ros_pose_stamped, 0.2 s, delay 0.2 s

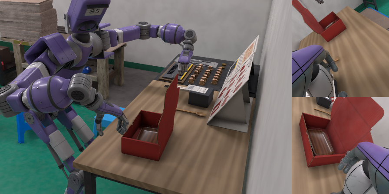R 469 -359 173, 0 0 -100, 59 80 0, 52, tips 15 14 124, 21 80 125, 4 80 125, -13 81 122. L 470 411 130, 0 -1 -100, -13 99 -1, 29, tips 16 -16 107, 16 -78 107, 6 -43 75, -10 -40 66. Base. Camera 971 -1167 764, -37 82 -43, 90 43 4
right_pose: {position: {x: 0.4689, y: -0.3589, z: 0.1725}, orientation: {x: -0.313, y: -0.950, z: -0.002, w: 0.000}}
right_gripper: {position: 0.0517}
right_thumb: {thumb_x: 0.0152, thumb_y: 0.0136, thumb_z: 0.1238}
right_index: {index_x: 0.0208, index_y: 0.0803, index_z: 0.1254}
right_middle: {middle_x: 0.0042, middle_y: 0.0804, middle_z: 0.1251}
right_ring: {ring_x: -0.0130, ring_y: 0.0811, ring_z: 0.1217}
left_pose: {position: {x: 0.4701, y: 0.4112, z: 0.1302}, orientation: {x: -0.064, y: 0.998, z: -0.004, w: 0.001}}
left_gripper: {position: 0.0292}
left_thumb: {thumb_x: 0.0159, thumb_y: -0.0162, thumb_z: 0.1070}
left_index: {index_x: 0.0160, index_y: -0.0775, index_z: 0.1073}
left_middle: {middle_x: 0.0062, middle_y: -0.0434, middle_z: 0.0745}
left_ring: {ring_x: -0.0103, ring_y: -0.0405, ring_z: 0.0663}
base: {forward: 0.0000, left: 0.0000, turn_left: 0.000}

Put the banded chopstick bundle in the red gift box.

right_pose: {position: {x: 0.4689, y: -0.3588, z: 0.1726}, orientation: {x: -0.313, y: -0.950, z: -0.002, w: 0.000}}
right_gripper: {position: 0.0521}
right_thumb: {thumb_x: 0.0153, thumb_y: 0.0134, thumb_z: 0.1238}
right_index: {index_x: 0.0208, index_y: 0.0804, index_z: 0.1255}
right_middle: {middle_x: 0.0042, middle_y: 0.0807, middle_z: 0.1250}
right_ring: {ring_x: -0.0129, ring_y: 0.0812, ring_z: 0.1217}
left_pose: {position: {x: 0.4674, y: 0.4841, z: 0.0756}, orientation: {x: -0.050, y: 0.999, z: 0.001, w: 0.003}}
left_gripper: {position: 0.0295}
left_thumb: {thumb_x: 0.0159, thumb_y: -0.0157, thumb_z: 0.1070}
left_index: {index_x: 0.0157, index_y: -0.0776, index_z: 0.1075}
left_middle: {middle_x: 0.0062, middle_y: -0.0435, middle_z: 0.0749}
left_ring: {ring_x: -0.0098, ring_y: -0.0405, ring_z: 0.0662}
base: {forward: -0.0001, left: -0.0001, turn_left: 0.000}
